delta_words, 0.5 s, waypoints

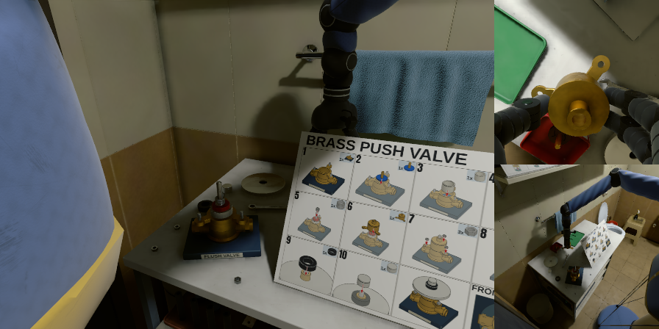R 200 359 746, 0 100 0, -98 0 -19, 58, tips 0 -40 176, 15 40 178, -15 40 178. Camera 1276, -2 42 91, 100 4 0

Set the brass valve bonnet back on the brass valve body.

R left 47 up 103 near 13 cw 13 close 15t500525494i500480496m500480496
